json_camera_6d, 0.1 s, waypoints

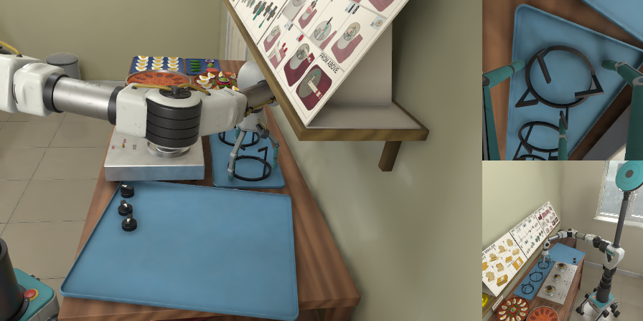R 21 8 1202, -5 75 65, -99 -11 4, 149, tips 0 -81 199, 71 42 199, -69 40 200. Base. Camera 665, 8 -85 -53
{"arm": {"position": [0.021, 0.008, 1.202], "rotation": [-0.101, 0.648, -0.755, -0.993, -0.107, 0.042], "gripper": 0.149, "thumb": [0.000, -0.081, 0.199], "index": [0.071, 0.042, 0.199], "middle": [-0.069, 0.040, 0.200]}, "base": [0.000, 0.000, 0.000]}

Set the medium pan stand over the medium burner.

{"arm": {"position": [0.027, 0.018, 1.212], "rotation": [-0.092, 0.524, -0.847, -0.993, -0.115, 0.036], "gripper": 0.149, "thumb": [0.000, -0.081, 0.199], "index": [0.071, 0.040, 0.200], "middle": [-0.070, 0.040, 0.200]}, "base": [0.000, 0.000, 0.001]}
